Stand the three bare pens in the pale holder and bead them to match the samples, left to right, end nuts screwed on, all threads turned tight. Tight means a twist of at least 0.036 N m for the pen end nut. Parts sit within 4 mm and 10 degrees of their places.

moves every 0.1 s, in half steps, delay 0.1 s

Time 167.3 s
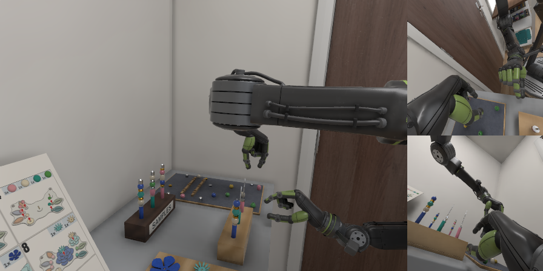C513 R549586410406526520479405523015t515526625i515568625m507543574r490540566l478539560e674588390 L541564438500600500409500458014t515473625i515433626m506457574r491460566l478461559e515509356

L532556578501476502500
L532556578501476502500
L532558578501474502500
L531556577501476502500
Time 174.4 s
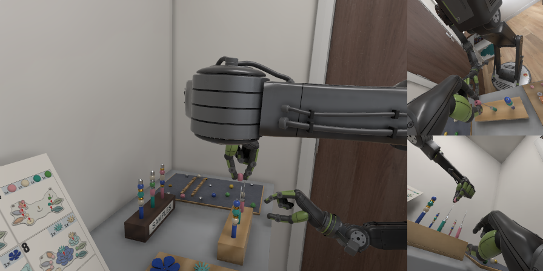C513 R549586410406526520479405523015t515526625i515568625m507543574r490540566l478539560e675588391 L524557395500600500400500495003t515467625i516442626m506456566r490459559l479460554e508507326

L506514501
L503510500
L503508500
hold
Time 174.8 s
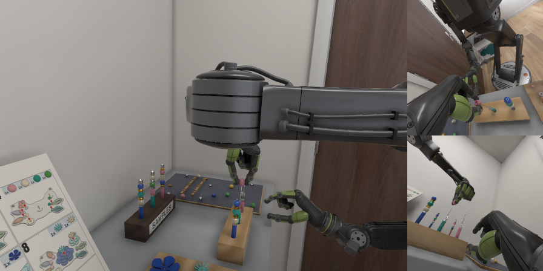C513 R549586410406526520479405523015t515526625i515568625m507543574r490540566l478539560e675588391 L525560396500600500400500494003t515467625i516442626m506456566r490459559l479460554e508508326

L503500498
hold
hold
L503506500
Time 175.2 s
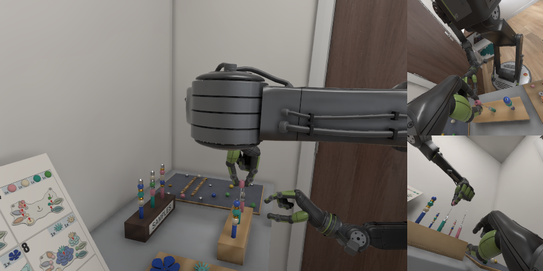C513 R549586410406526520479405523015t515526625i515568625m507543574r490540566l478539560e675588391 L525561395500600500400500494003t515467625i516442626m506456566r490459559l479460554e508509326

L503514500
L503518500
L502516499
L503510498
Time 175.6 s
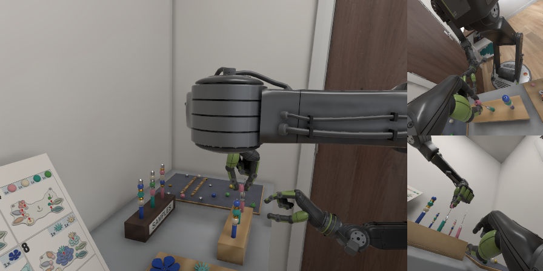C513 R549586410406526520479405523015t515526625i515568625m507543574r490540566l478539560e675588391 L525564396500600500400500494003t515467625i516442626m506456566r490459559l479460554e508510326

L504504499
hold
hold
hold
Lt501496499i501504499
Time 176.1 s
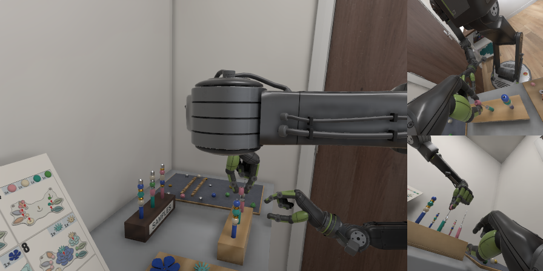C513 R549586410406526520479405523015t515526625i515568625m507543574r490540566l478539560e675588391 L525565396500600500400500494003t515467625i516442626m506456566r490459559l479460554e508511326

Lt501500500i500501500
Lt500502500i500498500
Lt500504500i499496500
Lt500508500i499490499m500500502r500500502l500500501
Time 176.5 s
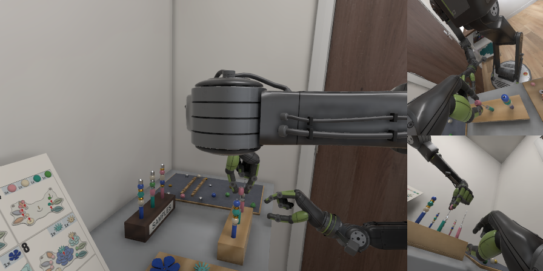C513 R549586410406526520479405523015t515526625i515568625m507543574r490540566l478539560e675588391 L525565396500600500400500494006t515469625i516441626m506456566r490459559l479460554e508511326

Lm500500505r500501503l500501503
Lt500502500i500495500m500500505r500502503l500501504
Li500499500m500500505r500501503l500501504
Li500501500m500500502l501501502
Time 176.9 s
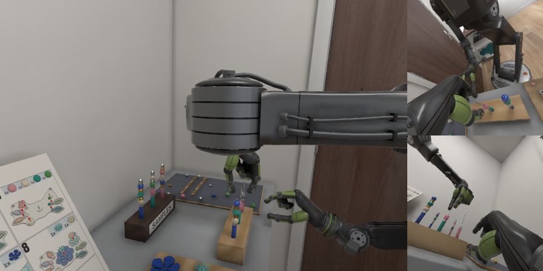C513 R549586410406526520479405523015t515526625i515568625m507543574r490540566l478539560e675588391 L525565396500600500400500494016t515475625i515432626m506456571r490461563l478461557e508511326

L502496499m500500502r500500502l501500502
L502492499r500499502
L502486499l500500501
L504474499m500500501
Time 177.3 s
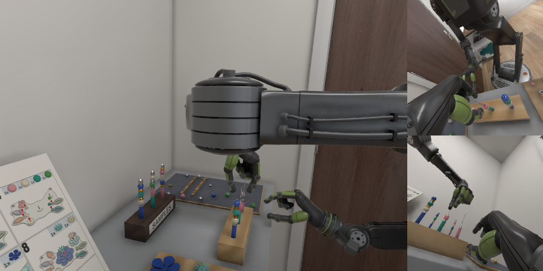C513 R549586410406526520479405523015t515526625i515568625m507543574r490540566l478539560e675588391 L524565396500600500400500494014t515474625i515433626m506456573r490460565l479461559e508510326

L504454499
L502450499e500482497
L502466499e501480502
L503482500e500490497
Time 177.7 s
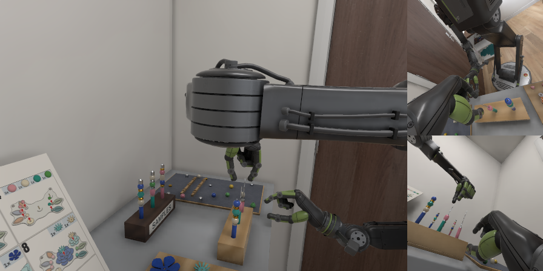C513 R549586410406526520479405523015t515526625i515568625m507543574r490540566l478539560e675588391 L525556395500600500400500494014t515474625i515433626m506457574r490460566l479461560e508508325

hold
hold
hold
hold
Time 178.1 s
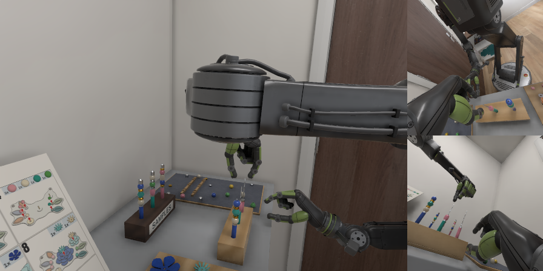C513 R549586410406526520479405523015t515526625i515568625m507543574r490540566l478539560e675588391 L525555396500600500400500494014t515474625i515433626m506457574r490460566l479461560e508506326

Lt500501500i500499500
Lt499509502i499489502
Lt499522501i499475501
Lt500531500i500468499
Lt501530497i501474497
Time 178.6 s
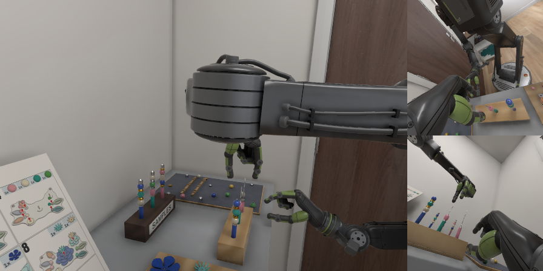C513 R549586410406526520479405523015t515526625i515568625m507543574r490540566l478539560e675588391 L525555395500600500400500494037t514488626i514415628m506456574r490460566l479461560e508506326

Li501485497
hold
Lt500503499
hold
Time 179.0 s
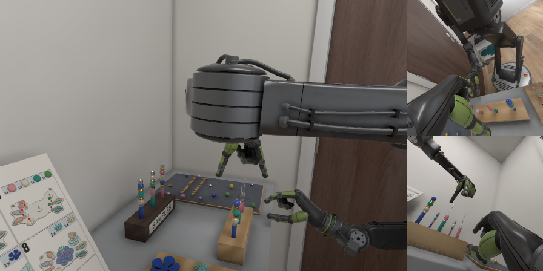C513 R549586410406526520479405523015t515526625i515568625m507543574r490540566l478539560e675588391 L525555396500600500400500494071t515512623i515396624m506456574r490460566l479461560e508506326

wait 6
L510500527500490500500t500484501i500512501
L519502558500478500500t500483500
L525506576500470500500t500485498i500512500
L527508584501468502500t500491492i500511489
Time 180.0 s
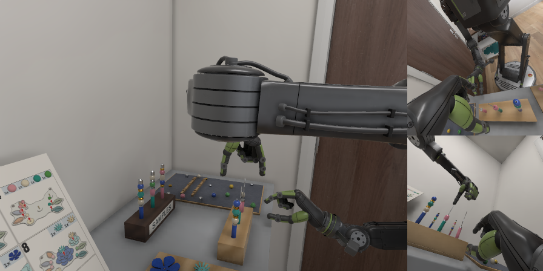C513 R549586410406526520479405523015t515526625i515568625m507543574r490540566l478539560e675588391 L526555402500600500401500486054t515500624i515406626m506456574r490460566l479461560e508507330

L528510586501466502500t500489484i500512484
L527514584501466502500t501491486i501510484e510502552
L525522583503466500500t500489490i501509491e512502551
L524530581503464500500t501489496i502510497e513504552
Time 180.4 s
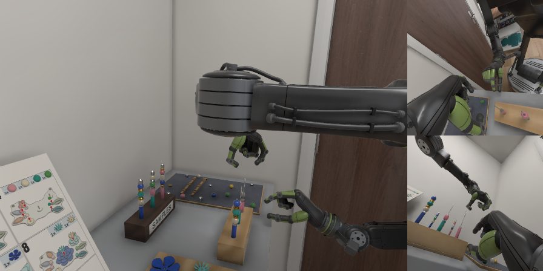C513 R549586410406526520479405523015t515526625i515568625m507543574r490540566l478539560e675588391 L532558420500600499407500462032t516486610i516421611m506456574r490460566l479461560e510508341

L523536580501464502500t501490499i501511500
L526536580501466502500t500498499i500500499
L525540578501466502500t500500499i500501499m500500497r500499498l500499498
L525540578501464502500t500496500i500503500m499500500r500500501l501500500
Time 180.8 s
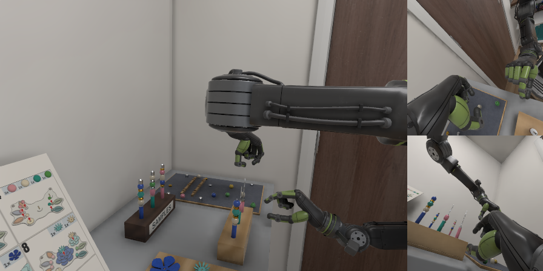C513 R549586410406526520479405523015t515526625i515568625m507543574r490540566l478539560e674588390 L536566438500600499420500439016t517475607i517432608m506456574r490460566l479461560e514509353

L523542577503464500500t500503500i501504500r499500500
L524544574503466500500t500501500i501505500m500500499r500500498l500500499
L522546575501466502500t500499500i500501500m500500501r500500501l499500500e540512562
L523546577501464502500t500496499i500502499m501500500r500500499l500500499
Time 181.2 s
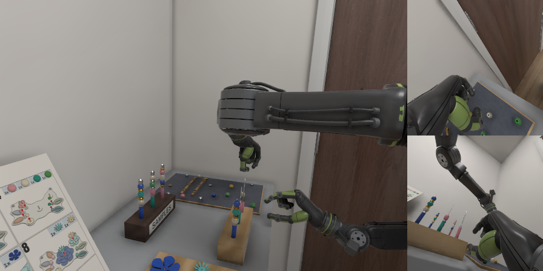C513 R549586410406526520479405523015t515526625i515568625m507543574r490540566l478539560e674588390 L540574453501600500437500423016t517476606i518433607m506457574r490460566l479461559e520514365

L524546574501464502500t501496500i500500501m500500502r500500502l500500501
L523548570501466502500t500499500i500502500m500500501
L518538559502472503500t500499500i500503500m500500498r500500498l500500498
L513526542502480503500i500501500m500499500r499500500l501500500
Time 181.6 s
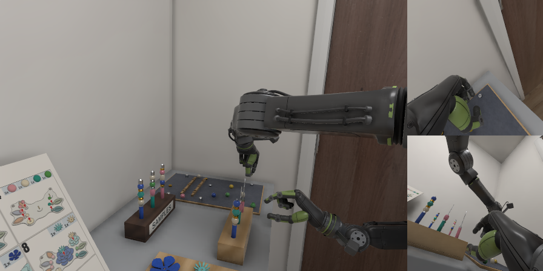C513 R549586410406526520479405523015t515526625i515568625m507543574r490540566l478539560e674587390 L546586472501600499462500408012t517473606i518435608m506457574r490460566l478461559e532517379

L507512520501490502500t501499500i500499500m500500501r500500501
hold
Ll500500501
hold
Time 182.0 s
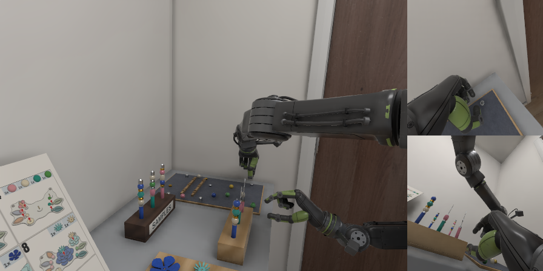C513 R549586410406526520479405523015t515526625i515568625m507543574r490540566l478539560e674587390 L547590478500600500470500405011t518472606i518435608m506457574r490460566l479461559e537520384

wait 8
L500498497
hold
hold
hold
L506518505500498500500
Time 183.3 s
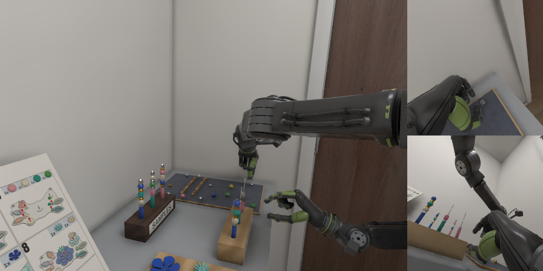C513 R549586410406526520479405523015t515526625i515568625m507543574r490540566l478539560e674587390 L547590478500600500470500405011t518472606i518435608m506457575r490460566l479461560e537520383

L508540511
L506542508
L503530500
L502518499
